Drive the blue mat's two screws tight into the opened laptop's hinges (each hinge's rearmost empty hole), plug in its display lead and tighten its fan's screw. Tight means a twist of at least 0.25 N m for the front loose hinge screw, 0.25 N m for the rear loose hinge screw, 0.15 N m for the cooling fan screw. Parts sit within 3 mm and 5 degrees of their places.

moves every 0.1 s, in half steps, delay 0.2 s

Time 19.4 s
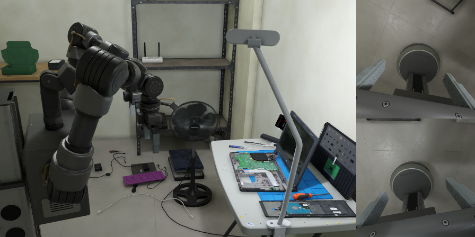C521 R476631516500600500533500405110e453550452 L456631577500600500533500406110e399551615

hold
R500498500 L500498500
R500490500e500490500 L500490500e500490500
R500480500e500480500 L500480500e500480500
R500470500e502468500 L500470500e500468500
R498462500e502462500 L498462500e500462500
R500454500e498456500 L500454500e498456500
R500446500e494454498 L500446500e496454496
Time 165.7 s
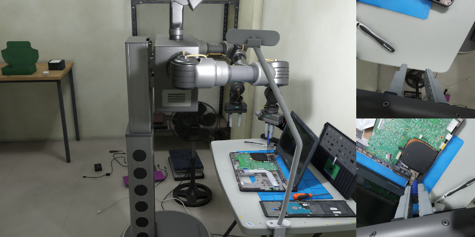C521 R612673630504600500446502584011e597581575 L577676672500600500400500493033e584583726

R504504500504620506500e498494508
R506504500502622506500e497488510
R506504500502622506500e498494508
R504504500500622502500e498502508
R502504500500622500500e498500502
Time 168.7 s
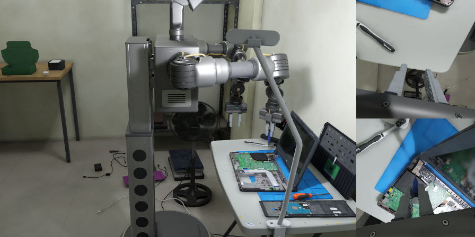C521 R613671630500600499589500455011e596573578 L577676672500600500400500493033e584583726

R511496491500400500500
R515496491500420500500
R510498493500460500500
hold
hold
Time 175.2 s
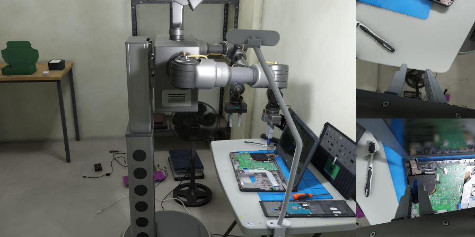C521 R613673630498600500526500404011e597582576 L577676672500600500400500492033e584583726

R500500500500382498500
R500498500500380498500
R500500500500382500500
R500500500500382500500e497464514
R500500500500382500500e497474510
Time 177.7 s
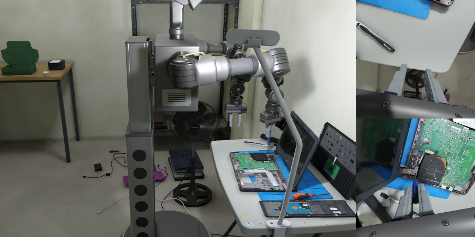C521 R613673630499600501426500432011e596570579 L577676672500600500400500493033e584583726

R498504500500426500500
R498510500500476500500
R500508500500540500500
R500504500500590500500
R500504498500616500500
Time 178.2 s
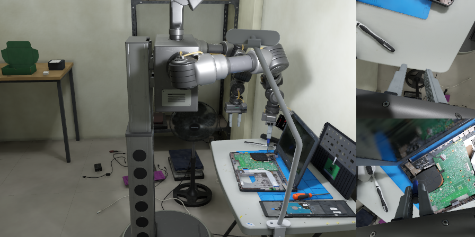C521 R613674630498600501460500408011e595568582 L577676672500600500400500493033e584583726

R502504498500622500500
R502504498500620500500
R500504498500622500500
R500504498500620500500
R500504500500622500500
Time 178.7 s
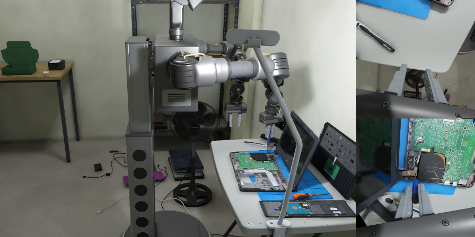C521 R613674630500600501401500485011e597576577 L577676672500600500400500493033e584583726

R500504500500622500500e500528492
R500504498502624500500e502516492
R498504498502622496500
R496504498502622494500e500516494
R496504500502620496500e498506500
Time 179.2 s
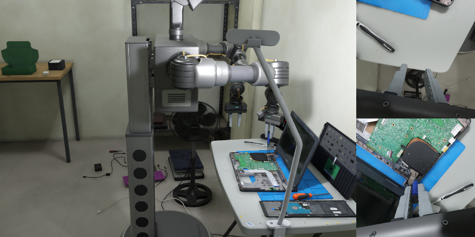C521 R612674630502600501438500578011e597581575 L577676672500600500400500493033e584583726

R500504500502620500500e498500508
R504504500502622504500e497488512
R506504498502622506500e499488512
R504504498502622504500e498498506
R502504500500622500500e496500506
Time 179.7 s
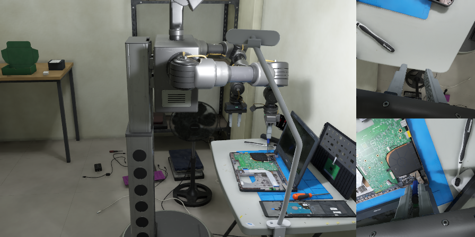C521 R613674630502600500535500594011e597580576 L577676672500600500400500493033e584583726

R500504500498620500500e497500510
R502504498500620500500e500504504
R500504498500622500500e500504500
R500504498500622500500e500500502
R500504498500622500500e500504500
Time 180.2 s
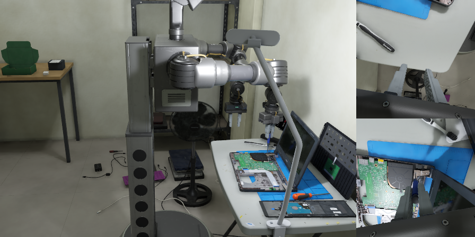C521 R613674630500600499599500517011e596580577 L577676672500600500400500493033e584583726

R500504498498620500500e498502502
R500504498498622500500e500504504
R500504498500622500500e502506496
R500504498500622500500
R500504498500614500500
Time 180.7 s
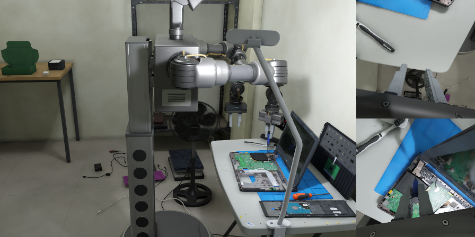C521 R613674630499600499564500423011e596581577 L577676672500600500400500492033e584583726

R500504498500576500500
R500504498500534500500
hold
hold
R500498498
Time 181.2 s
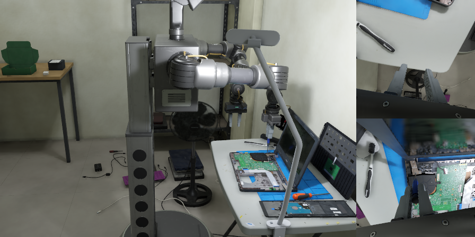C521 R613674630499600500515500401011e596584576 L577676672500600500400500493033e584583726

R500492498500494500500
R502488500500462500500e502476508
R500490500500426500500
R500492500500404500500
R498494500500402500500
R500494500500402500500
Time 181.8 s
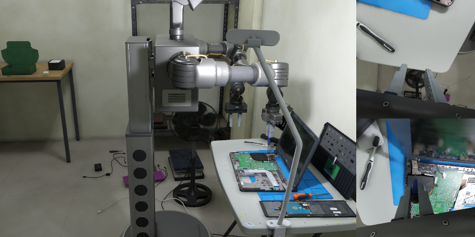C521 R613672630499600499548500412011e597580577 L577676672500600500400500493033e584583726

R500494498498400500500e497468514
R500494500500398500500
R502494500500400500500
R510494495500402500500e498466506
R517494489500406500500e496470506
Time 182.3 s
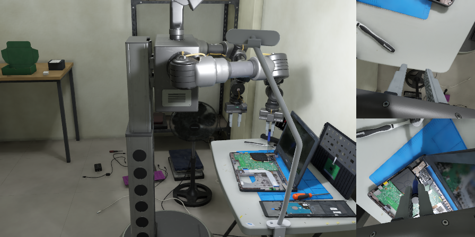C521 R613671630500600498598500480011e596572579 L577676672500600500400500493033e584583726

R513496491500438500500e500486498
hold
hold
hold
hold
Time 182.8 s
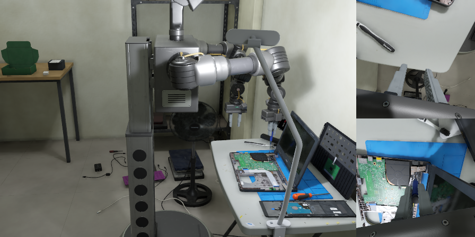C521 R615670628500600498595500533011e596569579 L577676672500600500400500492033e584583726

R490502505500456500500
R483502509502410500500e500496500
R485502509502384500500e500500500
R490502505500382500500e500504500
R496504500498382496500e498496504
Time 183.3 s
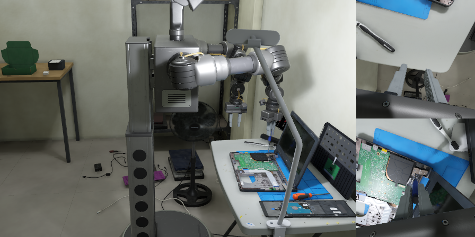C521 R613670630501600499568500573011e596568580 L577676672500600500400500493033e584583726

R494504500498384494500e500492498
R496500500498384494500e500492498
R496502500498384496500e502498494
R502502500498382502500e502504496
R508504500496386508500e504516496
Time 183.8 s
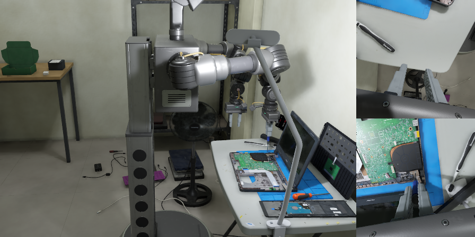C521 R612671630505600500472501596011e596567579 L577676672500600500400500493033e584583726

R508502500496386506500e500512502
R502504500498384502500e502506498
R500502500500382500500e500500500
R498502500500382502500e502504498
R500502500500382502500e502504498
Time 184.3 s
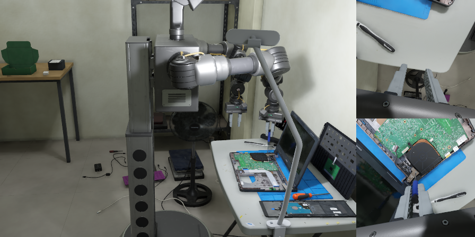C521 R613672630501600501404500528011e596569579 L577676672500600500400500493033e584583726

R500504500500382500500e502506498
R500502500500384500500e502502500
R500502500500382500500
R498504500500382500500
R500502500500392500500
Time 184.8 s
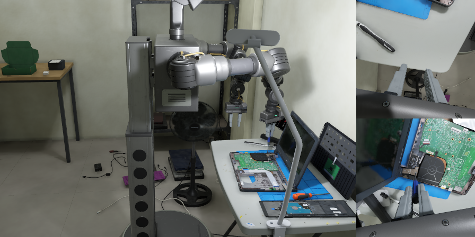C521 R613673630499600501427500432011e596569580 L577676672500600500400500493033e584583726

R500506500500430500500
R500510500500478500500
R498508500500540500500
R500506500500590500500
R500506500500614500500
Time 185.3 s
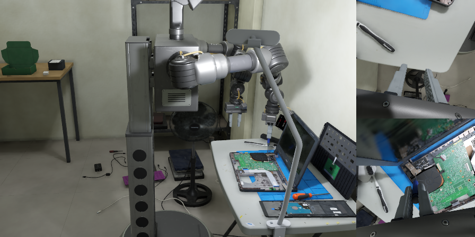C521 R613674630499600500460500408011e595567583 L577676672500600500400500493033e584583726

R500506500502622500500
R500506498502622500500
R500506498502622500500
R500506498502622500500
R500506500500622500500
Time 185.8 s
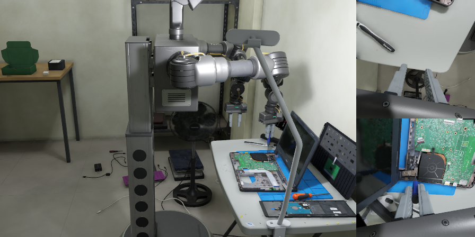C521 R613674630500600501401500485011e596575578 L577676672500600500400500493033e584583726

R500506500502620500500
R500506498502622500500e501520490
R496506498504622496500
R494506498504622494500e502514492
R494506500504622496500e500506498
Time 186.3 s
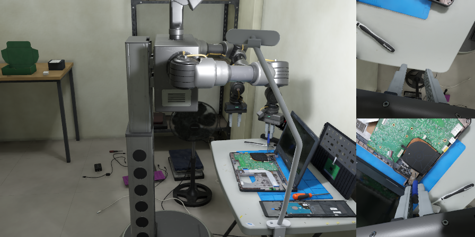C521 R613674630502600501437501578011e597581575 L577676672500600500400500493033e584583726

R500506500504622500500e498502502
R502506500502620506500e497492510
R506506500502620508500e496496508
R504506500502622506500e498500508
R502506500500624502500e498504508
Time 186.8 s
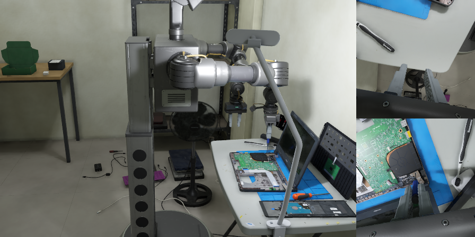C521 R612674630502600500535500594011e597580576 L577676672500600500400500493033e584583726

R500506500500622500500e498504500
R500506500500622500500e498506498
R500506500500624500500e498500500
R500506500500622500500e498504498
R500506500500620500500e500506500
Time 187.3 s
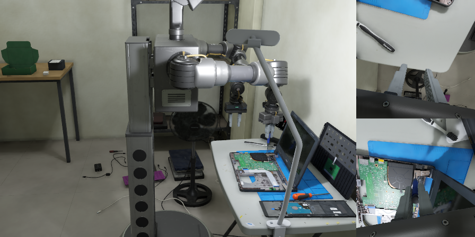C521 R613674630500600499599500516011e596580577 L577676672500600500400500493033e584583726

R500506500500622500500e500502500
R500506500500622500500e500504500
R500506500500622500500e500508496
R500506498500624500500
R502506498500614500500e499524488
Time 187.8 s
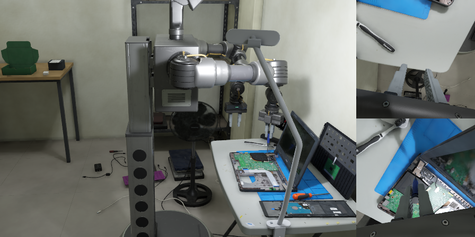C521 R613674630499600499564500423011e596581578 L577676672500600500400500493033e584583726

R502506498500576500500
hold
hold
hold
R500498498
